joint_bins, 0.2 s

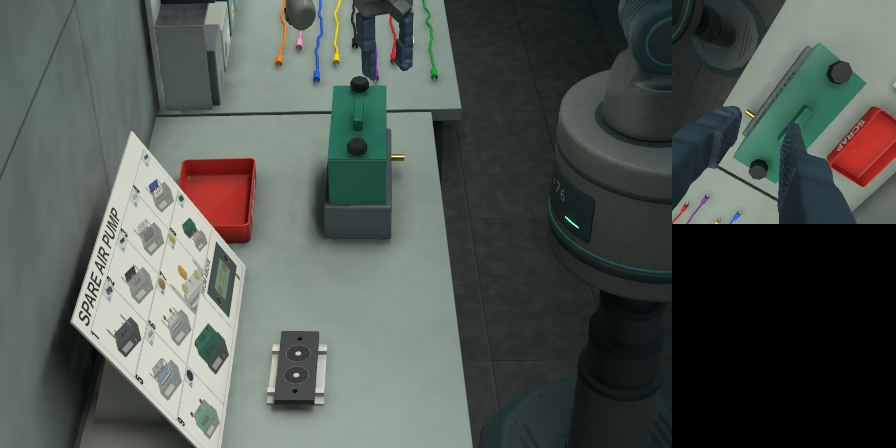R joints 18 14 116 0 50 71, 458 -145 265, -1 0 -100, 100 1 -1, 41. Torso joints 264. Camera 965 1348 1146, -22 -77 -60, -95 30 -2

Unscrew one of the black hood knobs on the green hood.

111 147 117 129 122 224 117 128
